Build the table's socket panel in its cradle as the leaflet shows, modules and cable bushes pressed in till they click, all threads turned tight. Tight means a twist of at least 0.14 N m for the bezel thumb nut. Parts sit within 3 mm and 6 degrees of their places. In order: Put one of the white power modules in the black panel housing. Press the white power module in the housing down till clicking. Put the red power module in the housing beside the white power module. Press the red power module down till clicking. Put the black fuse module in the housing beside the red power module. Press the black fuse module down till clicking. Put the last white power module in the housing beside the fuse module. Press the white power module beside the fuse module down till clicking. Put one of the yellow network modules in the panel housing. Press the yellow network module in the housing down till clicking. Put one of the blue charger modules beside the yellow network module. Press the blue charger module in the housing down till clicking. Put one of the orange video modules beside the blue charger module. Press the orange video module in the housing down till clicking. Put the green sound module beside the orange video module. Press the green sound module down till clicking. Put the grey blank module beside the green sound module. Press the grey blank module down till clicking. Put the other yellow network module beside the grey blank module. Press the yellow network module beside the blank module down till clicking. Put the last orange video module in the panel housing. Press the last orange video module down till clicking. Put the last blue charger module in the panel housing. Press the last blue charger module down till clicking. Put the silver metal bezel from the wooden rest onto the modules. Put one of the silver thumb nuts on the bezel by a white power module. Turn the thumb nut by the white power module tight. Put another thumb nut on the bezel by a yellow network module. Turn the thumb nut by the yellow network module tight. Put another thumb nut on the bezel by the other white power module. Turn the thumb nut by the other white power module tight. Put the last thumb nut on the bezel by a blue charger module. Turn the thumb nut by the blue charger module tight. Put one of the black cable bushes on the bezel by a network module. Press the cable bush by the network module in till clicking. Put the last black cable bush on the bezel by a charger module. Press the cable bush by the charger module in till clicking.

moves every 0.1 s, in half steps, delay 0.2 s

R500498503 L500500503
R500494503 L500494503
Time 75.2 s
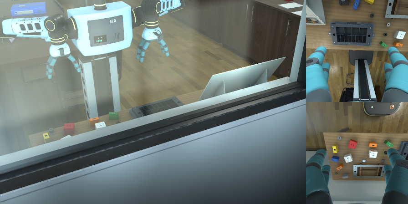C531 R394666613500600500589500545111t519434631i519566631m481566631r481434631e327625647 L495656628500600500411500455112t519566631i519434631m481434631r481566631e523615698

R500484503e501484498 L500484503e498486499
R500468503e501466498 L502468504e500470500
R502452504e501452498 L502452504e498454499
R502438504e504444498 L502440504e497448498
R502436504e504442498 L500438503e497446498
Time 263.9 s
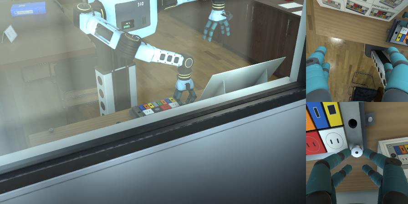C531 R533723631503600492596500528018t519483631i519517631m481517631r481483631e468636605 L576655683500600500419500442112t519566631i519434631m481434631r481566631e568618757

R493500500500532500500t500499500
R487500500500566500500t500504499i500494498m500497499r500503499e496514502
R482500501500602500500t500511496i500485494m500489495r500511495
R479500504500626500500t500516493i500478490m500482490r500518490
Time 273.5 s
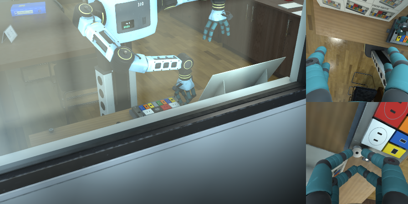C531 R534723639505600507425499566016t518484631i519516631m481507628r481494628e461653609 L576655683500600500419500442112t519566631i519434631m481434631r481566631e568618757

Rt500495500i500505500m500505500r500495500
Rt501494500i500506500m500509502r500490502
Rt501496500i500504500m500510503r500489503
Rt501499500i500501500m500509503r500490503
Rm500506502
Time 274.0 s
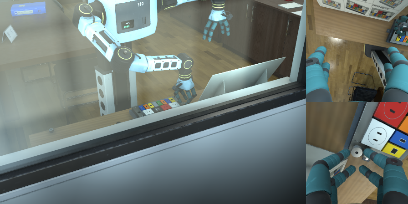C531 R534723639505600507425499567027t519478631i519522631m481515629r481486629e461653609 L576655683500600500419500442112t519566631i519434631m481434631r481566631e568618757

R497498500m500504501r500496501
hold
R497502500
R497506500
R497506500
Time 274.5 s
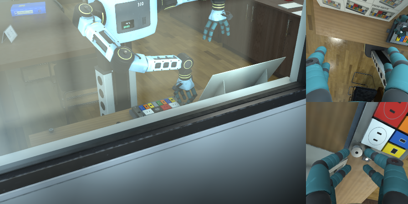C531 R534723639505600507425499567026t519479631i519521631m481521631r481479631e461653609 L576655683500600500419500442112t519566631i519434631m481434631r481566631e568618757

hold
hold
hold
hold
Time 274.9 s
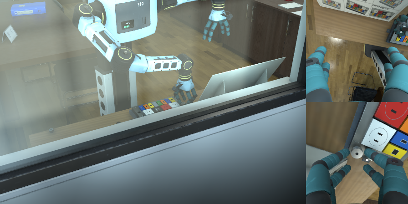C531 R534724639505600507425499567026t519479631i519521631m481521631r481479631e461653609 L576655683500600500419500442112t519566631i519434631m481434631r481566631e568618757

Rt500505500i500494500m500495500r500505500
hold
Rt500505500i500494500m500495500r500505500
Rt500505500i500494500m500495500r500505500
Rt499500500i500499500m500495500r500505500
Rm500495500r500505500
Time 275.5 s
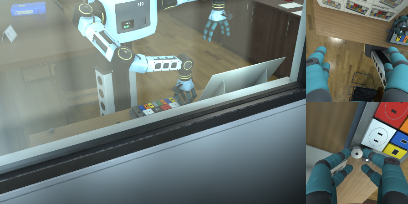C531 R534724639505600507425499567017t519483631i519517632m481516631r481484631e461653609 L576655683500600500419500442112t519566631i519434631m481434631r481566631e568618757

Rm500495500r500505500
Ri500499499m500495500r500505500
Rm500495500r500505500
Rm500495500r500505500
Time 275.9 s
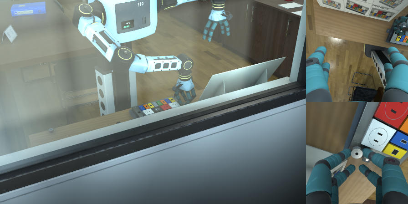C531 R534724639505600507425499567018t518482631i519517632m481510631r481490631e461653609 L576655683500600500419500442112t519566631i519434631m481434631r481566631e568618757

Rt501506498i500491497m500493497r500507497
Rt501517493i500475488m500479487r500521487
Rt500526486i500462476m500467474r500533474
Rt500527485i500459472m500465471r500535471
R497498500500506500500
R500498497498532499500r500535472
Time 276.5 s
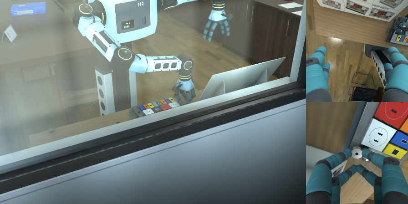C531 R534724639505600507425499567013t518486630i519515631m481505630r481495630e461653609 L576655683500600500419500442112t519566631i519434631m481434631r481566631e568618757

R502500494498560499500
R504500491498582499500
R503498490498584499500
R500498493498560499500
